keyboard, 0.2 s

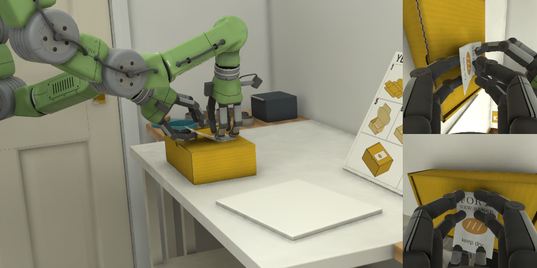R 29 372 1608, -10 95 30, 32 32 -89, 13, tips 19 -15 147, 18 14 146, -18 14 146, -18 -14 147. L -42 351 1576, 68 62 38, 63 -77 12, 20, tips 18 16 147, 18 -20 147, -18 -16 147, -18 16 147. Base. Camera 467, -2 23 97, 100 7 0

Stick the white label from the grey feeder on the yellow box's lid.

R> z9 middle 0 1 0 L> a6 s2 x3 index 0 1 0
